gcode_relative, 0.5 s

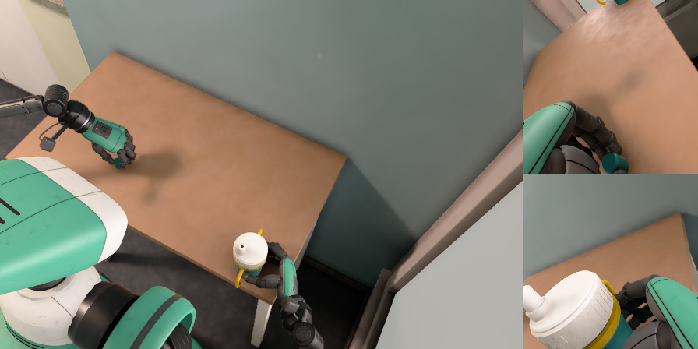R 361 -258 887, 2 93 -37, 100 -2 1, 59, tips 15 8 125, 21 82 125, 4 81 126, -12 79 121, -28 77 109. L 425 181 864, 0 0 -100, -28 96 0, 15, tips 15 -32 124, 21 -62 126, 4 -63 125, -12 -58 122, -27 -60 109. Base. Camera 39 -400 1856, 47 20 -86, 48 -88 5

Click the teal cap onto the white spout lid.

T1 G91 G1 X0.0 Y0.0 Z0.0 A0.0 B0.0 C0.0 S43.3
T2 G91 G1 X-13.5 Y-67.2 Z68.9 A0.0 B0.0 C10.0 S0.0
T2 M100 (thumb) 0.2 -2.9 -0.7
T2 M100 (middle) -0.1 1.6 -0.5
T2 M100 (ring) 0.0 2.1 0.0
T2 M100 (little) -0.1 1.9 0.0
